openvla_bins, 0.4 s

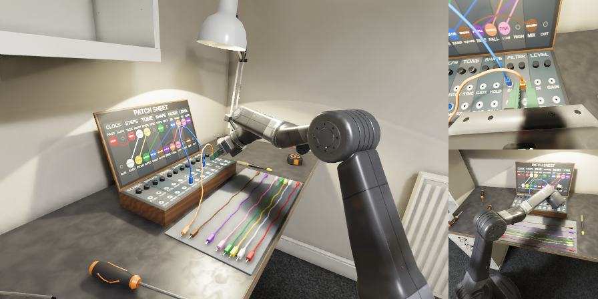R -39 26 947, -68 48 55, 49 -26 83, 10. Camera 1183, 5 -94 -33

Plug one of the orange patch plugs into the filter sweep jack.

119 126 132 128 128 128 0
